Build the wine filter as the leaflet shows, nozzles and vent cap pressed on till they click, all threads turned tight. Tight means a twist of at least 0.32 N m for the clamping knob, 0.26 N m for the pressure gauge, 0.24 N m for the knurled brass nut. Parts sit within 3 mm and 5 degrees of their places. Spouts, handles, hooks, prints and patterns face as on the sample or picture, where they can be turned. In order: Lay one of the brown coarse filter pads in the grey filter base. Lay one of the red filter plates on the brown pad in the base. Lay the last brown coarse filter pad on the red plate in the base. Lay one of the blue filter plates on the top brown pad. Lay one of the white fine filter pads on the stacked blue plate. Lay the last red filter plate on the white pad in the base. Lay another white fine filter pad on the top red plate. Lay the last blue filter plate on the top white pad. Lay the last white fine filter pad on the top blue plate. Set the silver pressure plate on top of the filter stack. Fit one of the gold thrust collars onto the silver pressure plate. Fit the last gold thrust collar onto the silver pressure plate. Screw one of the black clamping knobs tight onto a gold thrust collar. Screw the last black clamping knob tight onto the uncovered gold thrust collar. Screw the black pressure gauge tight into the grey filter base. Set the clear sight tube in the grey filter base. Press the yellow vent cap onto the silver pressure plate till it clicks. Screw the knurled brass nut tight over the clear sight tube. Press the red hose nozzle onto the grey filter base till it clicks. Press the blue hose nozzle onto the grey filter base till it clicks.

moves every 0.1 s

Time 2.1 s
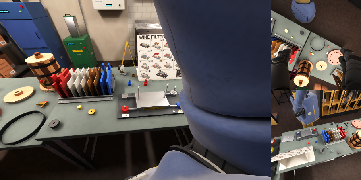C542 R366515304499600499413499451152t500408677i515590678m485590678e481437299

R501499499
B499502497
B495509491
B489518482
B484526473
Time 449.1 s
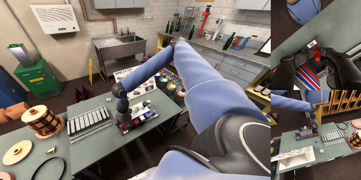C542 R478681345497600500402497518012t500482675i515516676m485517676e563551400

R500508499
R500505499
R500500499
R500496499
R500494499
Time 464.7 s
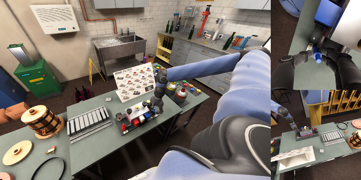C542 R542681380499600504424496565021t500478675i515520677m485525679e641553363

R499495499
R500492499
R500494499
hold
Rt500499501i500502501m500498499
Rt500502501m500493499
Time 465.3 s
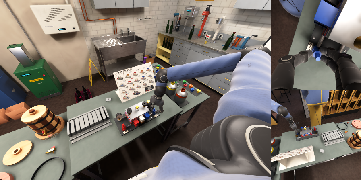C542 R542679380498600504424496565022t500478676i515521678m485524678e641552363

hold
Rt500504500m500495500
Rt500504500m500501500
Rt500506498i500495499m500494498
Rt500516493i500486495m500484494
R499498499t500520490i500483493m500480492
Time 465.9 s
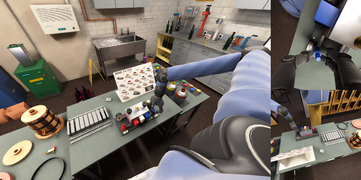C542 R542679380498600504424496565015t500482676i515519677m485521678e641552363

Rt500516493i500488496m500484494
Rt500519491i500487495m500482493
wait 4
R499497499
R499496499
hold
Rt500522489i500486494m500480492
Rt500525487i500483493m500478490
Rt500527485i500481492m500475489
R499498499
R499500499t500527486
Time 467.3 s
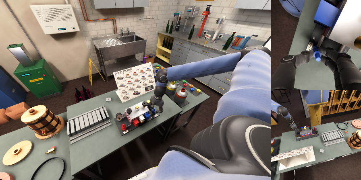C542 R542679380499600504424496565013t500483675i515517677m485519678e641552363

R499502499
R499504499
R499506499
R499508499
R499509499
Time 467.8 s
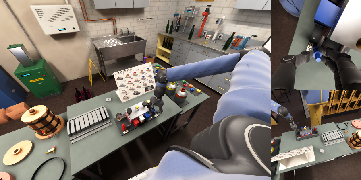C542 R542681381499600504424496565012t500483675i515516676m485519677e641553364

R499509500i500482492m500477491
R499509500
R500508499
R500505499
R500500499
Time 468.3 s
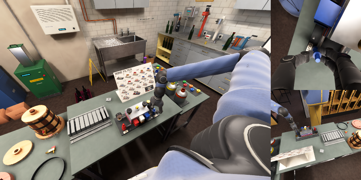C542 R542681381499600504424496565012t500483675i515515675m485518677e641553364

R500496499
R500492499
R499490499
hold
R499493499
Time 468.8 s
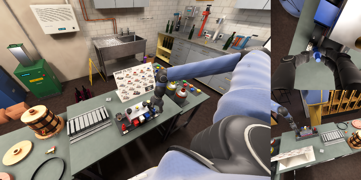C542 R542680380499600504424496565012t500483675i515516676m485519678e641553363

hold
hold
Rt500524488i500484494m500479491
Rt500520491i500488496m500482493
R499497499t500523489i500485494m500480491
Rt500525487i500483493m500478490
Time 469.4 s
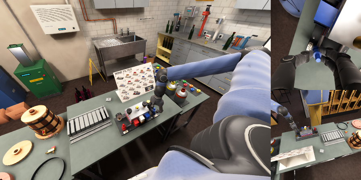C542 R542679380499600504424496565012t500483675i515516676m485519678e641553363

Rt500527486i500482492m500477490
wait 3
R500497499
hold
hold
R499494499
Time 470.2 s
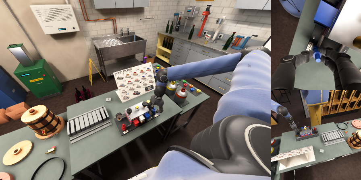C542 R542679380499600504424496565012t500483675i515516676m485519678e642553363

R499492499t500524488i500483493m500478491
R500492498t500519491i500488495m500482492
R500494498t500518492i500489496m500483493
R499496499
hold
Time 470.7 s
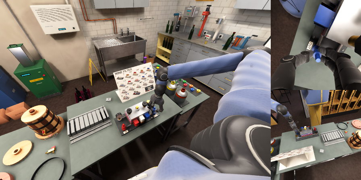C542 R542676380498600504424496565012t500483675i515516676m485519678e642552362

hold
R500498498
hold
hold
R500499498
R500500498
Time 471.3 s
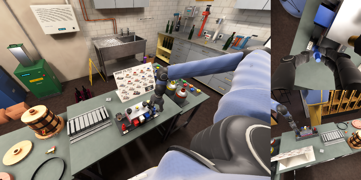C542 R542676380498600504424496565012t500483675i515516676m485519678e642552362

hold
hold
hold
R500503499
R500507499
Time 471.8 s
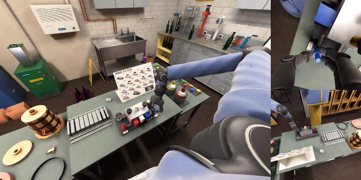C542 R542677380499600504424496565012t500483675i515516676m485519678e642552362

R499508499e498500502
R499507499t500519492i500487495m500482493
R500506499t500522490i500485494m500480492
R500507499t500525487i500482492m500477490
R500508499t500526487i500482492m500476490
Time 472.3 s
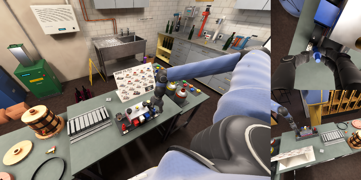C542 R542680381499600504424496565012t500483675i515515675m485519677e641553364

R500510499
R500511499t500527486i500483494m500477491
R500512499
R500510499
R501509499
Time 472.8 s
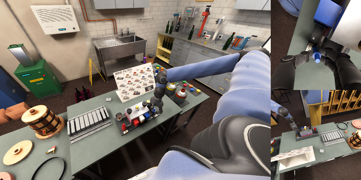C542 R542682381498600505424495565012t500482675i515514675m485518676e641553365

R501505499
R501500499
R500496499
R500492499
R500492499
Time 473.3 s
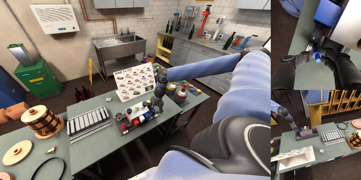C542 R542681380498600504424496565012t500483675i515515676m485519678e641553363

hold
hold
R500497499
R500501499t500526487i500482492m500475489
R500505499
R500508499
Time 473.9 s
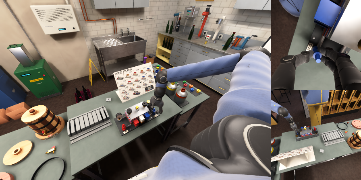C542 R542681380498600505424496565011t500483675i515515676m485519677e641553364

hold
Rt500527486i500483493m500477491
R500502499
R500498499
R500498499
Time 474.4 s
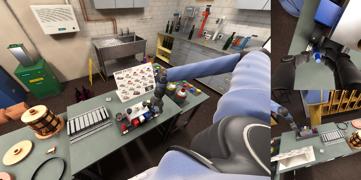C542 R542681380498600504424496565012t500483675i515515676m485519678e641553363

hold
R500498499
hold
Rt500520491i500487495m500482493
Rt500507497i500495498m500494498
Rt500499500i500501500m500501500
Rt500498500i500502500m500502500
Rt500497500i500503500m500503500
R500499500500499500500t500497500i500504500m500503500
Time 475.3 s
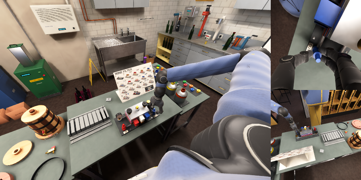C542 R542681380498600504424496565019t500479675i515518676m485522678e641553363

Rt500492501i500509501m500506500
R500498499i500510502
Rt500494501i500509502
R499498498500499500500i500503501
R499498498
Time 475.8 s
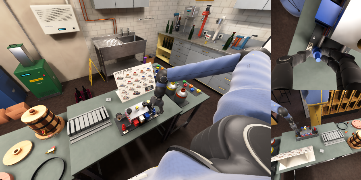C542 R542681380498600504423496564034t500472677i515529678m485528678e642553363

R500494499499500499500
R500489500498501499500
R500486500498501499500e500493499
R501487499498501499500
R500491499498501499500
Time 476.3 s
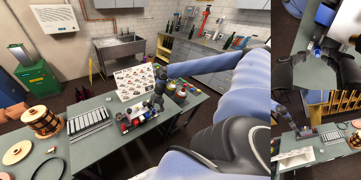C542 R543675380500600501424499565034t500471677i515528678m485528678e641550363

R500496499
hold
Rt500504500i500495500m500496500
Rt500505500m500495500
Rt500505500i500495500m500495500
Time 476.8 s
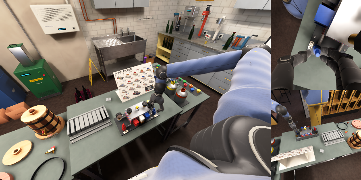C542 R543675381500600500424500565027t500475677i515524678m485524678e641550364

Rt500505500i500495500m500495500
Rt500505500i500495500m500495500
Rt500505500i500495500m500495500
Rt500505500i500495500m500495500
Rt500505500i500495500m500495500
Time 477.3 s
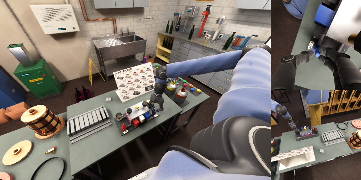C542 R543675381500600500424500565013t500483677i515518678m485517678e641550364

Rt500505500i500495500m500495500
Rt500505500i500500499m500495500
Rt500505500i500500499m500494500
Rt500501500i500497499m500498499
Rt500510495i500488497m500490496
Rt500521488i500479492m500482491
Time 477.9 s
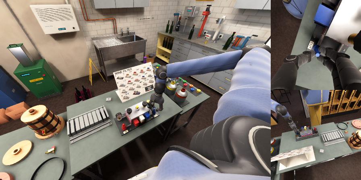C542 R543675381500600500424500565006t500488677i515517679m485514679e641550363

Rt500529483i500473488m500475488
Rt500527484m500475487
hold
hold
R500499498
